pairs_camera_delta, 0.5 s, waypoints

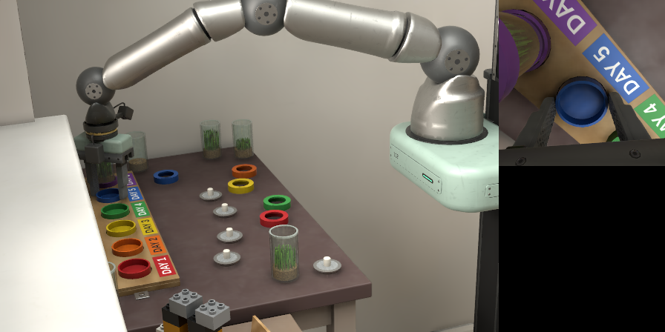R -290 52 1674, 5 93 36, 93 9 -36, 57. Camera 659, -5 -93 -36

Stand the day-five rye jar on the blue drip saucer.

position x=+0 y=-20 z=-8 rotation rx=-0.3 ry=+3.3 rz=+1.3 grip=+4
